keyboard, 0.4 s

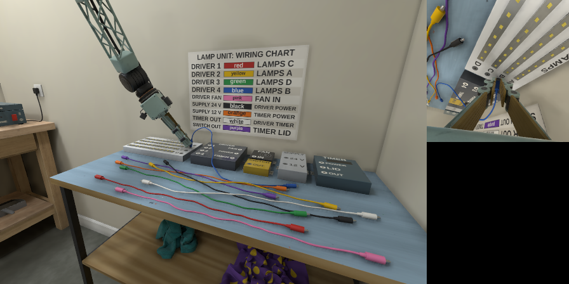R -123 254 857, 60 80 5, -8 0 100, 12. Camera 1155, 0 29 96, 100 0 0

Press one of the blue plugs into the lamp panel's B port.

> d1 f1 s3 x12
